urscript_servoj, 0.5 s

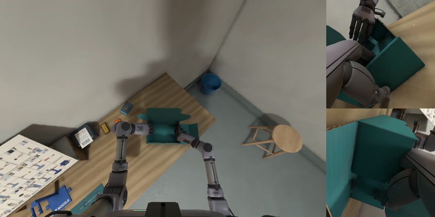R joints -23 3 106 79 -51 -159, 381 -109 55, 90 21 -37, -20 98 8, 0, tips 15 41 123, 21 53 125, 5 52 126, -11 47 121, -28 49 109. L joints -6 -2 102 49 -90 -93, 353 103 28, 13 -24 -96, 6 97 -24, 22, tips 15 -32 123, 22 -69 125, 5 -69 125, -13 -67 121, -32 -66 110. Torso joints 684. Base. Head 0 69. Camera 216 0 851, 36 0 -93, 0 -100 0
servoj([-0.3989, 0.0498, 1.8585, 1.3821, -0.8822, -2.7806]) # right
rq_move(255) # right
set_thumb([0.015, 0.041, 0.123]) # right
set_index([0.021, 0.053, 0.125]) # right
set_middle([0.005, 0.052, 0.126]) # right
set_ring([-0.011, 0.047, 0.121]) # right
set_little([-0.028, 0.049, 0.109]) # right
servoj([-0.1034, -0.0334, 1.7737, 0.8577, -1.5752, -1.6251]) # left
rq_move(196) # left
set_thumb([0.015, -0.032, 0.123]) # left
set_index([0.022, -0.069, 0.125]) # left
set_middle([0.005, -0.069, 0.125]) # left
set_ring([-0.013, -0.067, 0.121]) # left
set_little([-0.032, -0.066, 0.110]) # left
set_torso([0.684])
set_base([0.000, 0.000, 0.0000])
set_head([0.0010, 1.2015])

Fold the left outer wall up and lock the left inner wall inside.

servoj([-0.3957, 0.0485, 1.8335, 1.4113, -0.8786, -2.8261]) # right
set_thumb([0.020, 0.070, 0.109]) # right
set_index([0.020, 0.036, 0.116]) # right
set_middle([0.005, 0.039, 0.118]) # right
set_ring([-0.011, 0.042, 0.118]) # right
set_little([-0.028, 0.050, 0.109]) # right
servoj([-0.1063, -0.0325, 1.7690, 0.8281, -1.5705, -1.6303]) # left
rq_move(240) # left
set_thumb([0.016, -0.045, 0.119]) # left
set_index([0.021, -0.055, 0.122]) # left
set_middle([0.005, -0.061, 0.123]) # left
set_ring([-0.013, -0.065, 0.120]) # left
set_little([-0.032, -0.063, 0.109]) # left
set_torso([0.683])
set_base([0.000, 0.000, -0.0001])
set_head([-0.0001, 1.2014])
